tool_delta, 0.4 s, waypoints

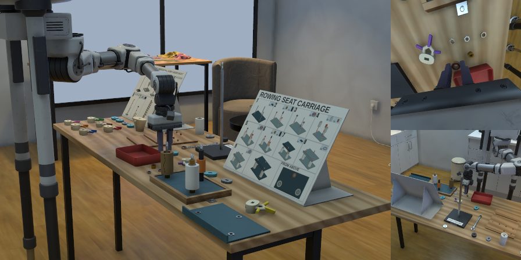R -106 473 1763, 0 100 0, -87 0 -50, 21. Base. Camera 539, 0 23 97, 100 0 0

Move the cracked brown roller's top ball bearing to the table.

R501500545500500500495 B500500500
